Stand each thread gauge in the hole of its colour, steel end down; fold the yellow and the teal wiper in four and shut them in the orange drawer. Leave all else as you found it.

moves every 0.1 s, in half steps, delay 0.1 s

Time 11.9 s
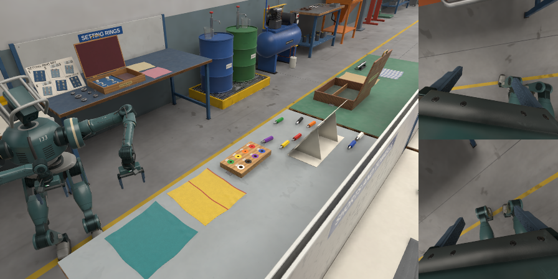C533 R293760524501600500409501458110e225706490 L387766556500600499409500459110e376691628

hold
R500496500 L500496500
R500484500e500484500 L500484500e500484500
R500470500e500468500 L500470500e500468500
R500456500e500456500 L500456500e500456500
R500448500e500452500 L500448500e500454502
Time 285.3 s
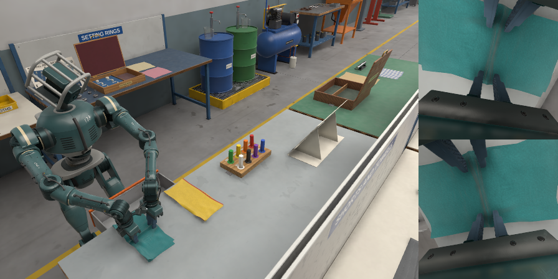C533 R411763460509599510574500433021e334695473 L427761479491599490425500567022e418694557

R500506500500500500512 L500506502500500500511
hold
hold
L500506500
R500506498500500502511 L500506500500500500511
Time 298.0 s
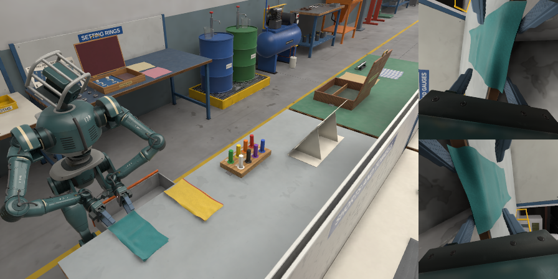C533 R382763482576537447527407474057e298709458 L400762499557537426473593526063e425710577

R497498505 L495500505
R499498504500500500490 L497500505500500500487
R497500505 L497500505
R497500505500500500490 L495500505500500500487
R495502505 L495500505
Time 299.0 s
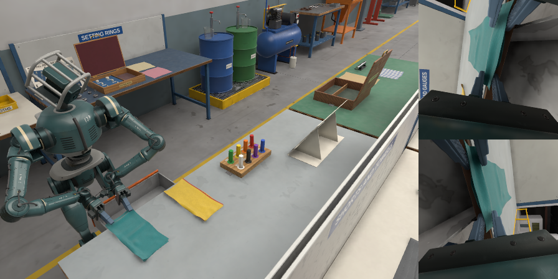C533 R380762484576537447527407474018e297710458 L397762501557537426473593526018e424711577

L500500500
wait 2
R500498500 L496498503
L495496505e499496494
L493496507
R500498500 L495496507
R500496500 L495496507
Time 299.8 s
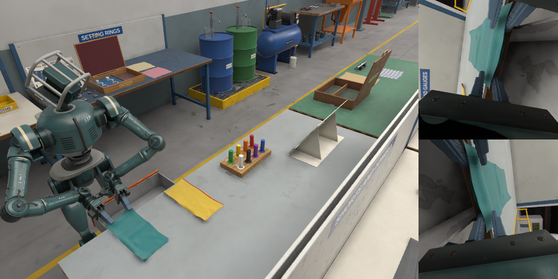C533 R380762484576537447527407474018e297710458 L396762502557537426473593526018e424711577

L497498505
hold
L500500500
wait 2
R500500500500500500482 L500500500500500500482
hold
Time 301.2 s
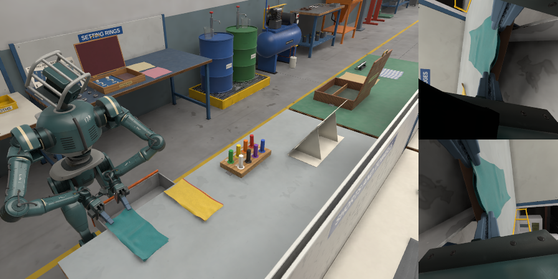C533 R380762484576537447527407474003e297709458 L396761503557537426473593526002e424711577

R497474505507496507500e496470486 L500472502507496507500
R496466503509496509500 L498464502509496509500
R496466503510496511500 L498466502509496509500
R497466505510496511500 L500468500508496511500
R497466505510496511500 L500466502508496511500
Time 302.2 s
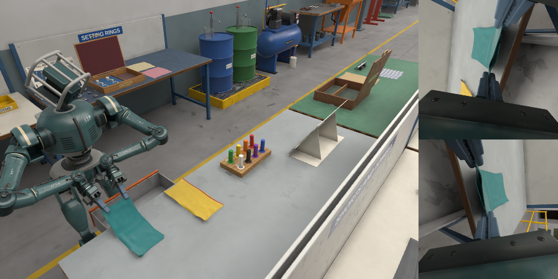C533 R378743486569558457544419461003e295694452 L395742505551558437456581539002e430700578

R497448508514502514500e505454495 L497446508512500514500
R497448508512502516500 L499448508514500514500
R497448508512502514500 L497448508514502514500
R495448511514502514500 L497448508514500514500
R495450511514502514500 L497446508512500512500
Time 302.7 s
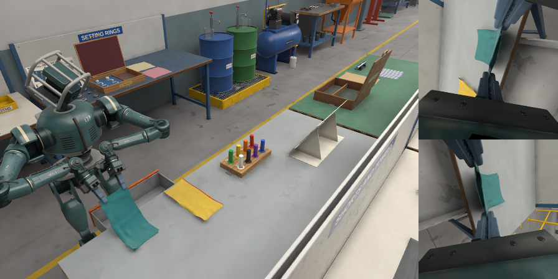C533 R377729489561571464553430452003e296682451 L394728507542571444446569548002e433691580

R497452510512500512500 L497452508512500512500
R499456510512500512500 L499456508512502511500
R499458510512502511500 L501458508510502511500
R497460510510502511500 L501458508510500511500
R498460512510502511500e509464505 L501458508510500511500
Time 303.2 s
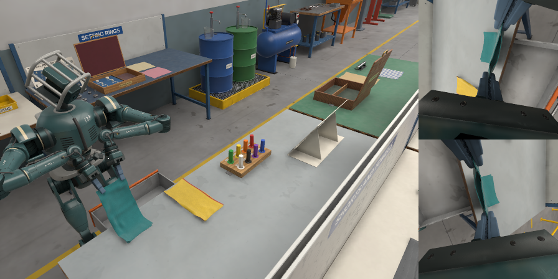C533 R377717491552581472560442445003e297673451 L393716510533580451440558555002e434684581

R499458510510502511500 L499458508510502511500
R499458510512502511500 L499460510510502511500e503470504
R499458510510500511500 L499460510512500511500
R497458510510500511500 L499458508512500511500
R499458510510502511500 L499458508510502511500
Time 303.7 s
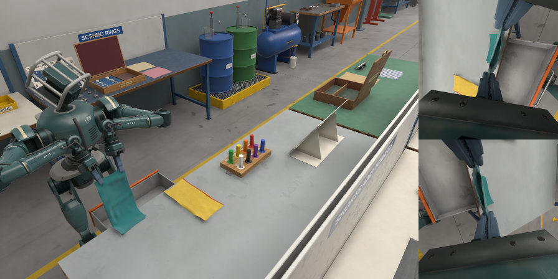C533 R376707494544587479565453440003e299665452 L393705512524588458435547560002e435677582

R499460510512502511500 L499458508510502511500e501466506
R500462512510502511500 L500460512509500509500e501458510
R494476517509500509500 L496476517509500509500e502468512
R489492526509500509500 L491494523509500509500
R488500528509500509500 L490502528512500511500
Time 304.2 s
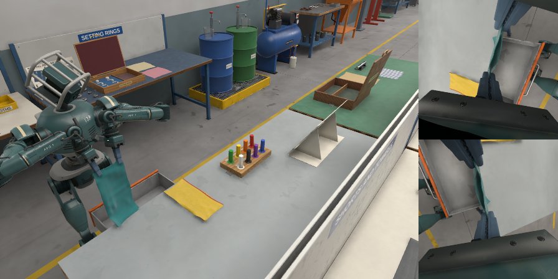C533 R375698498535593486568465436003e302660454 L392697516516592465432536564002e435669584

R490502528510500511500 L490504530512500511500
R490504528510500511500 L490504530510500511500
R490504530510500511500 L488502530509500509500
R488502530509500509500 L488502530509500509500e504496514
R488502528509500509500 L488502528509500509500e504492516
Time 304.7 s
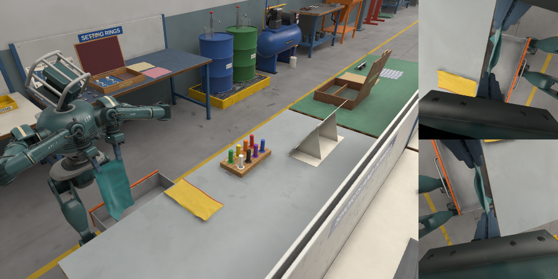C533 R372699505526596494571476433003e306660455 L389697523508596474430524567002e436670587

R488502530510500511500 L490502528510500511500e505488522
R490502528510502511500 L490502528510500511500e503486520
R494500517 L494500517507500507500
R497500506502500502500 L497500506
hold
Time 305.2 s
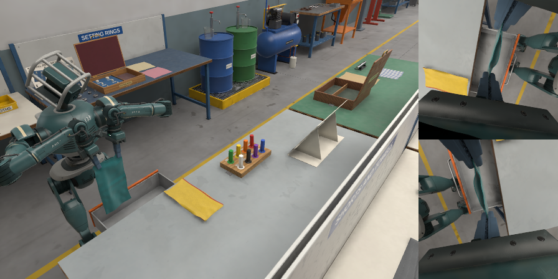C533 R370699511519598500572486432003e309660457 L387698529500598480428514568002e437667591

hold
hold
hold
hold
hold
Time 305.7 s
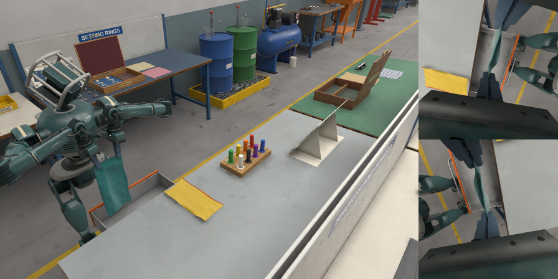C533 R370699511520598500572486432003e309660457 L387698529500598480428514568002e437667591

hold
hold
hold
hold
hold
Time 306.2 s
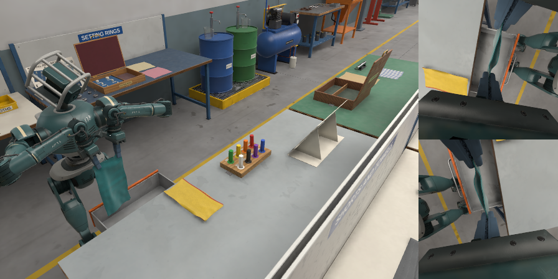C533 R370699511520598500572486432003e309660457 L387698529500598480428514568002e437667591

hold
hold
hold
hold
hold
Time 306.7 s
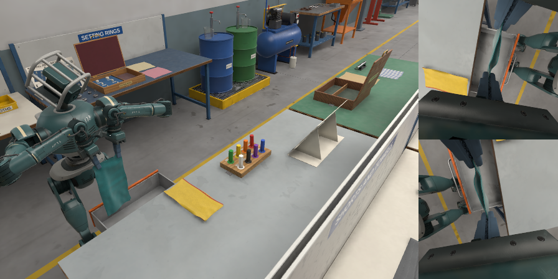C533 R370699511520598500572486432003e309660457 L387698529500598480428514568002e437667591

hold
hold
hold
hold
hold
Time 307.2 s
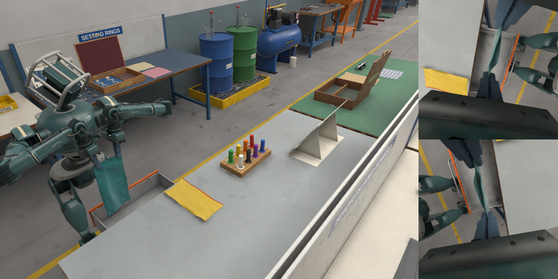C533 R370699511520598500572486432003e309660457 L387698529500598480428514568002e437667591

hold
hold
R493514507502500502500 L493514507502500502500
R486528516505500503500 L486528516505500503500
R483536521507500505500 L483534521505500505500
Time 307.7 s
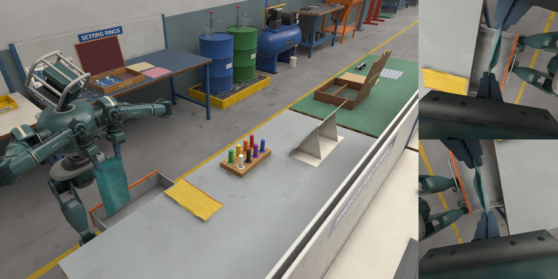C533 R369701512519598501572487432003e309660456 L386700530499598481428513568002e437667591

R483534521507500507500 L483534521505500505500
R483534521507500507500 L483534521507500505500
R483534521505500505500 L483534521507500505500
R482532519505500505500 L483532521505500507500
R483532521507500505500 L483532521505500505500
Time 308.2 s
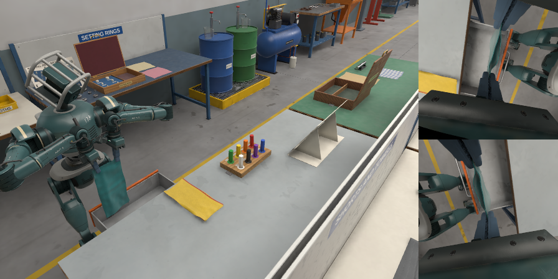C533 R364710517514599506572494431003e310665456 L381709535495599486428506569002e438672592

R485532520507500505500 L482534519505500505500
R484534518505500505500 L484534518505500505500
R488530512503500504500e502510500 L490530514505500503500
R493528507 L493528509
R496526503 L494526503
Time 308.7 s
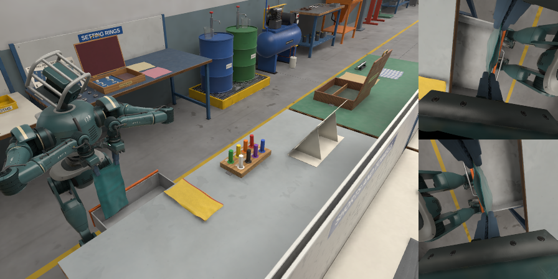C533 R360718522510599510572500431003e311670456 L378717540491599490427501569002e438678594

R496526503 L496526503
R496526503 L498526502
R496526503 L499526504
R498526502 L497526505
R498526500 L498526502
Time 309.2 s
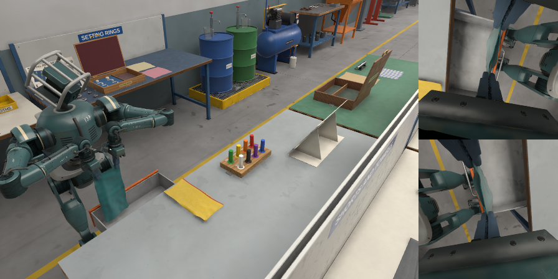C533 R360725522510599510572500431003e311674455 L377724540491599490427501569002e438681594

R505526495 L505524493
R512524486 L512524486
R516524482 L516524484
R516524482 L518524483
R516524484 L518524483
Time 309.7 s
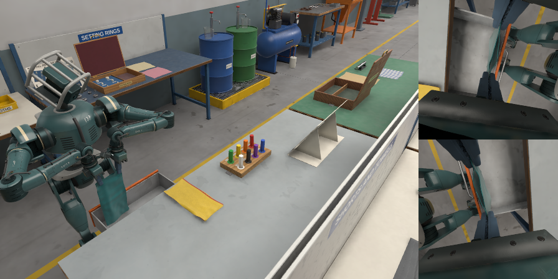C533 R362732520510599511572500431003e310678455 L379730538491599490428500569002e438685595

R518524483 L516524484
R518528481 L517528479
R519532477 L519532479
R521534477 L521534477
R521534477 L521534477
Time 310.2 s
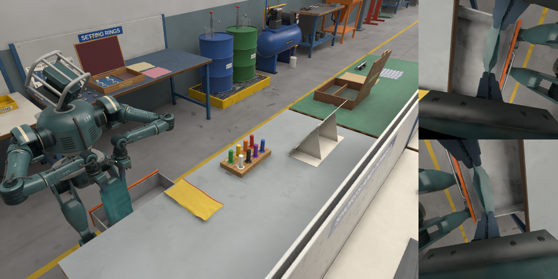C533 R367739515510599510572500431003e310682455 L384738533491599490427500569002e437689595

R521534477 L521534477
R521534477 L521536479
R521534479 L521534479
R521534479e502512502 L521534479
R517532479e502508502 L519532479
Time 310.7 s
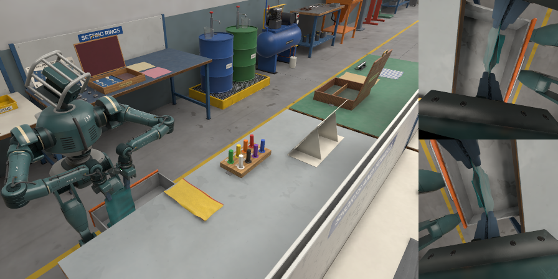C533 R373748509510599510572500431003e310686455 L390747527491599490427500569002e437693595

R517530479 L518530481498500498500
R518528481498500498500 L518528481
R518528481 L518528481
R516528482 L518528481
R515528480500500498500 L516530482498500498500
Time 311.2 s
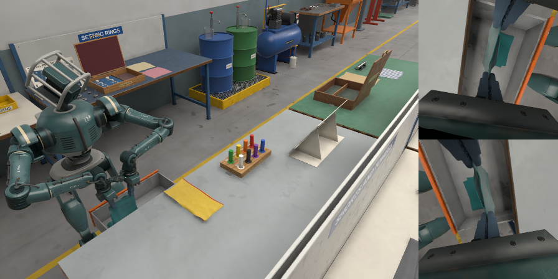C533 R377756504511599509572499431003e311689456 L395754522492599489427502569002e436697594

R518528481 L518530481
R518528481498500498500 L518528481498500498500e497504492
R518528481498500498500 L518528481
R516526484 L516526484498500498500
R511516488 L509518491
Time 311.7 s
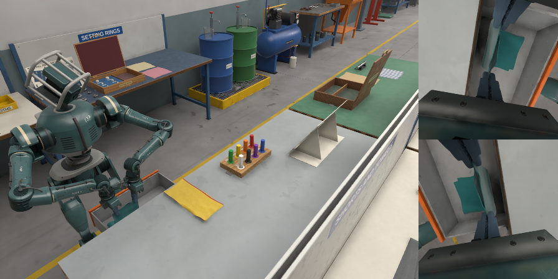C533 R382763499512599508572497431003e312693457 L399762517493599488427503569002e435699592

R503506495
hold
hold
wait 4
R491510509 L491510509
R480520519 L482520519502500500500
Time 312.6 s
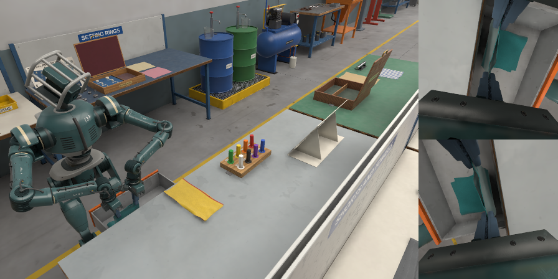C533 R383765498512599508572497431003e312694458 L400763516493599487427504569002e434700591

R473528524 L475526524
R475526522 L475524524
R475526522498500500500 L475526524
R475526522 L477526523
R475530522 L477530521
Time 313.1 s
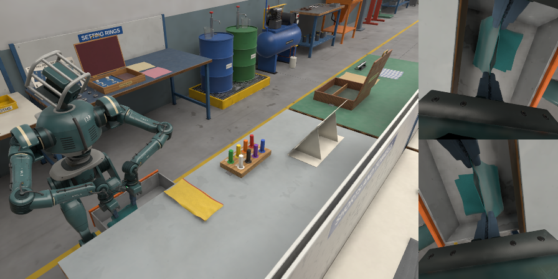C533 R377771504512599508572496431003e310698458 L394769522493599488427504569002e433703593

R476532519e496514503 L479532521
R478534519e496514503 L479534521
R478534519498500498500e497518505 L479534521500502498500
R476534519 L478534519
R476534517 L478532519498500498500
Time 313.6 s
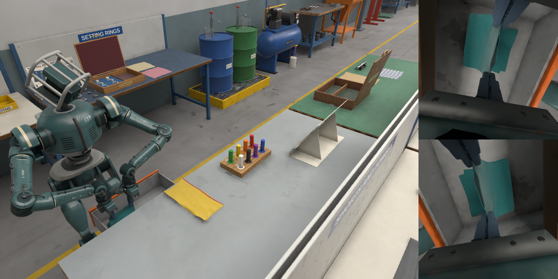C533 R371779509513599507572495431003e309702459 L388778527494599487428504569002e432708595

R480532515 L480530517
R486526512 L484530514
R487524510498500498500 L488528512
R487524510 L489526512500500498500
R486526512 L488526512
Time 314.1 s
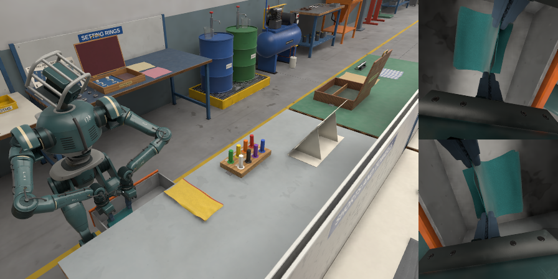C533 R366787513514599506572494431003e308707460 L384786531494599486428506569002e430713597

R487524510 L488526512500500498500
R493514505498500500500 L493516507
hold
R498500500
hold
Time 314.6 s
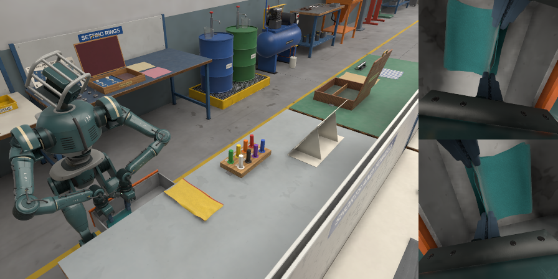C533 R364791515514599505572493431003e307710462 L381791533496599486428507569002e428716597

R500500500500500500524 L502500500500500500524
R498498500502500500500 L500500502500500502500e504492497
R496496503504500501500 L496498503
R495496505 L495498505502500502500
R495496505 L493498507502500502500
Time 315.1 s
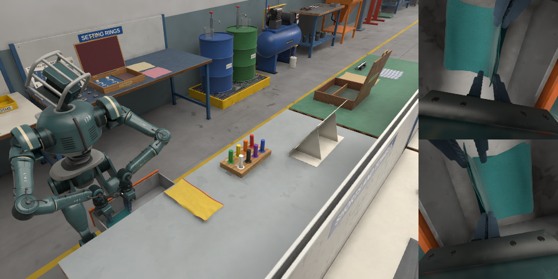C533 R363791515514599506572494431004e306710461 L381791533495599486428506569026e429715597

R495498507500498502500 L493498507
R493498507 L493496507500500502500
R493498507502500502500 L493498507
R493496507 L493496507502500502500
R495492507502500502500 L493492507
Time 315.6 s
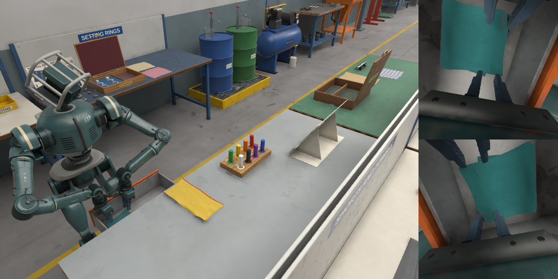C533 R362790517513599507573496431027e306710461 L380790535493599487428504569026e429715598

R495486507 L493486507502500502500
R493484507502500502500 L493484507502500502500
R491484507 L493484507502500502500
R493484507503500504500 L495484507503500504500
R495480505 L495478505
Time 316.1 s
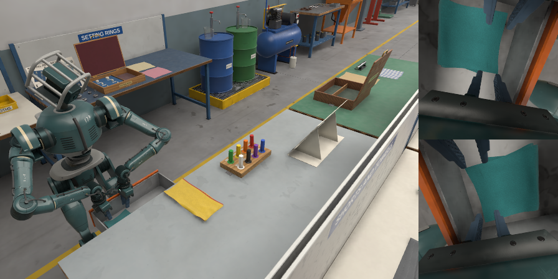C533 R360787518511599509573498431027e306709460 L378787537492599489428502569026e429714598

R504458497502500502500 L506458497
R510436484e502458484 L517434490
R515426476 L524422485
R517424475 L526422482
R518432473 L528430480
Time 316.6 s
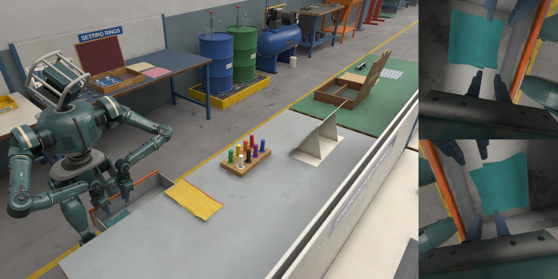C533 R361775516510599510573500431027e306701457 L380774536491599489428501569026e432708598

R524438472498500498500 L527438476500500498500
R526440468 L531442474
R526440468498500498500 L531440474497500496500
R526440468498500498500 L531440474
R524446472 L529446476498500498500
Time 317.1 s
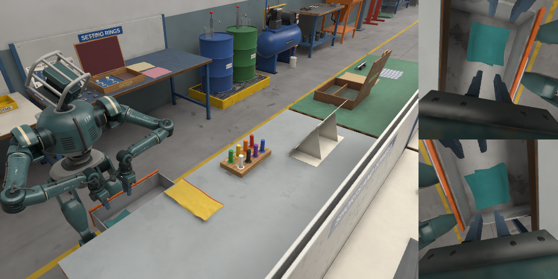C533 R367758509511599509573498431027e305692454 L387757530492599489428502569026e435699597

R516466482500502498500 L520466483
R505488493
hold
R500500500
hold
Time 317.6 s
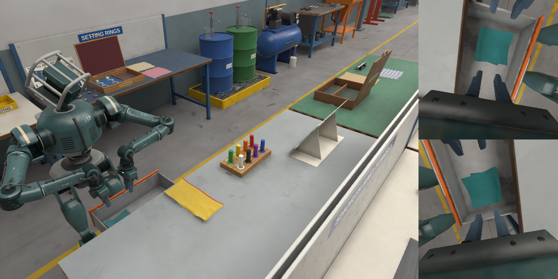C533 R370750505513599508572497431027e305688454 L391749527493599488428503569026e436695596

B500502500
B500507500
B500512500
B500517501
B500521501
L500498500 B499525501
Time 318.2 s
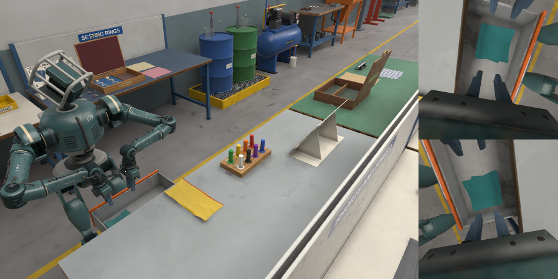C533 R373750508513599508572497431027e308688457 L394749530493599488428503569026e439695599

B499528500
B499531501
B499534501
B499537501
B499538501
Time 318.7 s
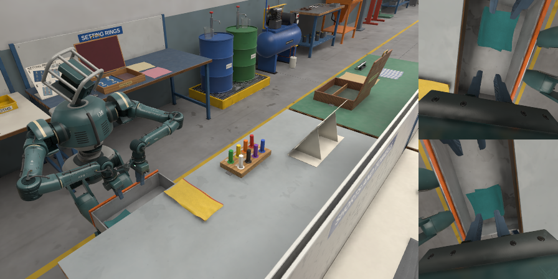C533 R384750519513599508572497431027e319688468 L405749541493599488427503569026e450695611

B499539501
B499539501
B499539501
B499537501
B499536501
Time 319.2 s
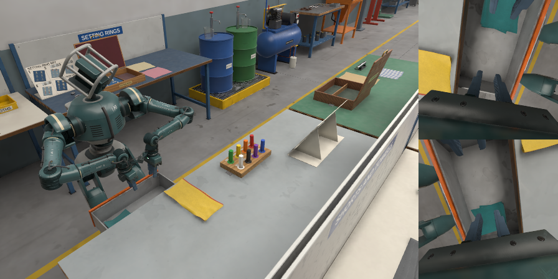C533 R398750534512599508573497431027e333688483 L419749556493599487427503568026e463695626

B499534501
B499532501
B500528501
B500525501
B500521500
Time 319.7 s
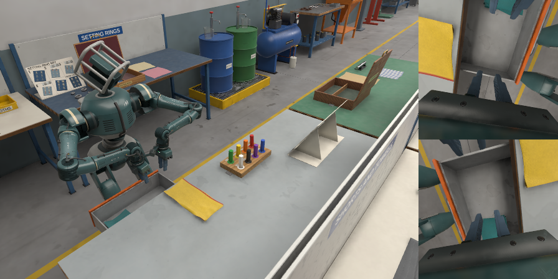C533 R410750547512599508573497432027e345688495 L431749569493599487427503568026e475695639

B499516500
B499511500
B500506501
hold
hold
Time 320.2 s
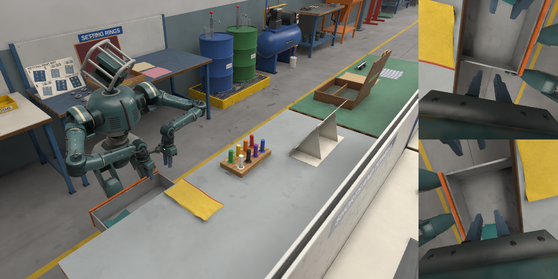C533 R415750553512599508573497432027e351688501 L436749575493599487427503568026e480695645

hold
hold
hold
R522502483498502502473 L501506496491500491540
R544502466497502506500 L501510492483500482540
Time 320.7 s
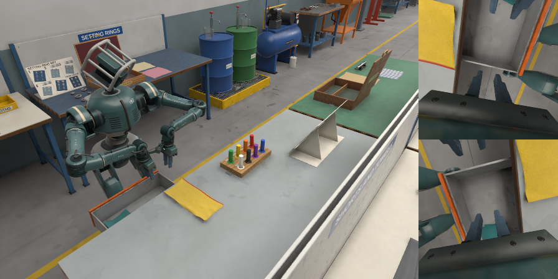C533 R416750552512599508573497432027e351688501 L436749575493599487427504568028e480695645

R555502458497502506500 L501512490479500479540
R555502458497502506500 L503512490479502479540
R553502458495502507500 L501512490479502479532
R555502458495502507500 L501510490479500479500
R555502458497504506500 L501508490479500479500
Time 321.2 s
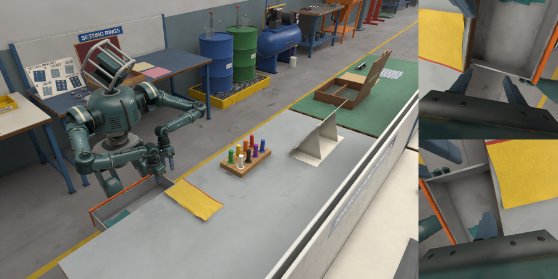C533 R430751542506600505572499430000e359687504 L437752572512594469431530565073e480698645

R551504459497504506500 L503510490479500479500
R541512464e531498518 L501510490479500477500
R532522471 L501508490479500477500
R527526474 L499508490479502479500
R523528477 L501508490477502479500
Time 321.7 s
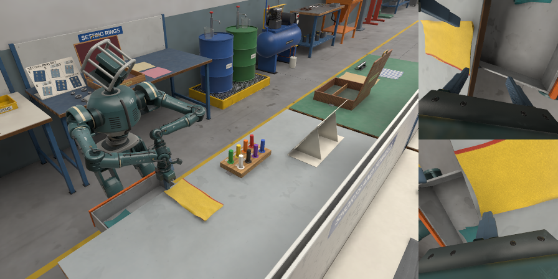C533 R441755533502600503570501429000e368687509 L437755569530582452440556557082e478703643

R514524484 L503510490477500477500
R505520493 L503510490476500475500
R500518500 L503512490476500475500e486526488
R500516502 L503512492477500477500
R500518500 L503510490477500477500
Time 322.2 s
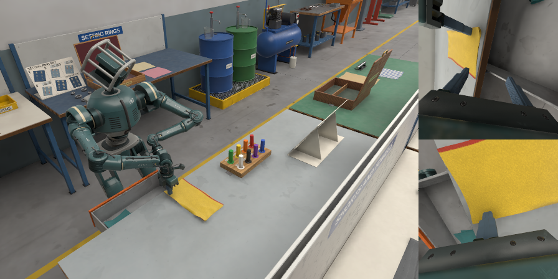C533 R443760530502600503570500429000e370691511 L438758567546563437454577544082e475710642

R500516500 L503510490477500477500
R500510500 L501510492476500475500
R500504500 L501508494477500477500
L501504496484500486500
hold
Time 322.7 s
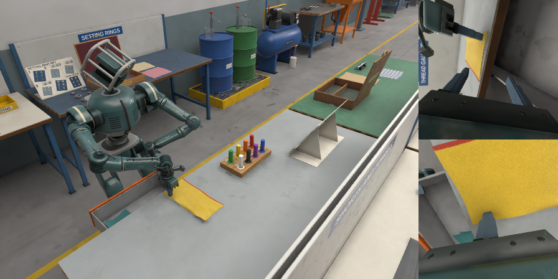C533 R443763530502600503570500429000e371692512 L438760565556538427472592527082e470717640

hold
R492502501
R484502504
R478504505
R478504505
